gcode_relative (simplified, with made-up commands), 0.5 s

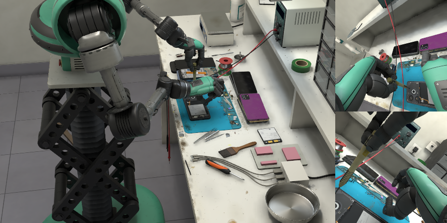R 429 51 816, 61 12 -79, 77 16 62, 16, tips 17 25 106, 17 68 107, 6 44 74, -10 41 66, -21 39 60. L 362 139 894, 5 5 -100, -84 -53 -7, 6, tips 15 -36 124, 24 -56 125, 6 -58 125, -10 -41 61, -21 -40 55. Base. Camera 75 -1509 1888, 9 81 -58, 99 -12 -1

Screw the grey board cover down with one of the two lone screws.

T2 G91 G1 X0.2 Y0.1 Z-2.2 A0.0 B0.0 C0.0 S0.0
